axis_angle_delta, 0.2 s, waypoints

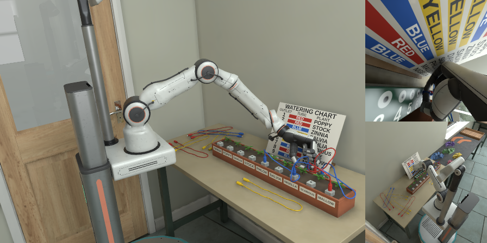R 715 -374 842, -33 -64 -69, 89 -45 0, 0, tips 22 51 155, 26 78 158, 10 64 89, -14 61 80, -31 59 72. Base. Camera -262 -1296 1558, 36 87 -33, 90 -41 -10

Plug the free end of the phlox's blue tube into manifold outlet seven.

position: 0.0 0.0 -0.2; rotation: 0.92 0.30 0.24 0.1; thumb: 0.0 -0.2 0.0; index: 0.0 0.1 0.0; middle: 0.0 0.0 0.0; ring: 0.0 0.0 -0.1; little: 0.1 -0.1 -0.1
base: 0.0 0.0 0.0
